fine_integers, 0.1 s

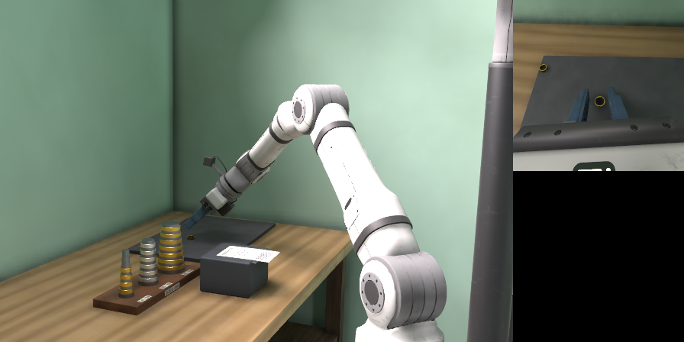R 664 -417 58, 71 12 -69, 17 -99 0, 29. Base. Camera -77 1003 465, 36 -92 -17, -93 -37 2
66434,-41683,5820,-28247,-2398,-11986,2853,0,0,0

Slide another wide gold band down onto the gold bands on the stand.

66533,-41630,3592,-28248,-2387,-11967,2853,23,3,0
